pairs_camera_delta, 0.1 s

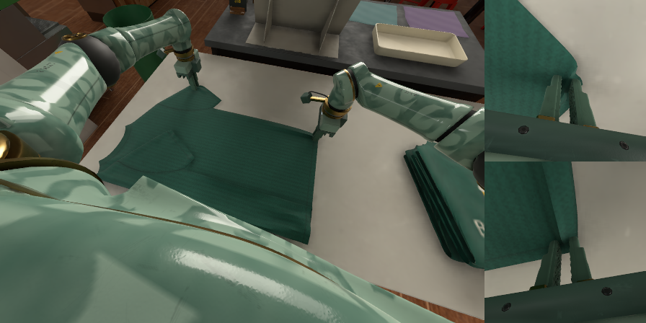R 262 -91 572, 1 45 89, 29 -86 42, 13. L -200 -322 685, 1 43 90, 28 -87 41, 12. Base. Head 24 64. Camera 488, 0 -44 -90

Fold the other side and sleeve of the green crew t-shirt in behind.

R: position x=-1 y=+5 z=+1 rotation rx=-0.1 ry=+0.0 rz=+0.0 grip=-6 | L: position x=-1 y=+4 z=+2 rotation rx=-0.3 ry=+0.0 rz=+0.0 grip=-6 | base forward=+0 left=+0 turn_left=+0.0
